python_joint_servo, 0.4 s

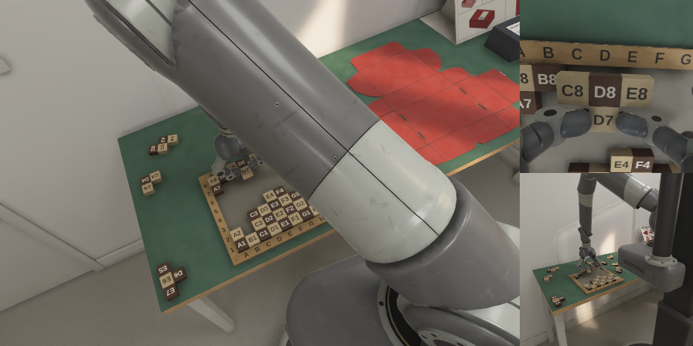R joints -39 50 -27 108 29 36 62, 552 140 49, 1 -3 -100, 9 -100 3, 21, tips 0 -26 159, 30 94 176, 0 19 161, -30 95 176. Torso joints 818. Base. Camera 43 188 775, 55 -9 -83, -33 -94 -12
arm.servo_j([-0.675, 0.876, -0.467, 1.888, 0.511, 0.626, 1.087])
arm.gripper.move(0.021)
arm.move_thumb(0.000, -0.026, 0.159)
arm.move_index(0.030, 0.094, 0.176)
arm.move_middle(0.000, 0.019, 0.161)
arm.move_ring(-0.030, 0.095, 0.176)
torso.move(0.818)
base.move(0.000, 0.000, 0.000)

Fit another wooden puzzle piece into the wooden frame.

arm.servo_j([-0.656, 0.871, -0.448, 1.897, 0.532, 0.601, 1.072])
arm.gripper.move(0.007)
arm.move_thumb(0.000, -0.018, 0.155)
arm.move_middle(0.000, 0.007, 0.154)
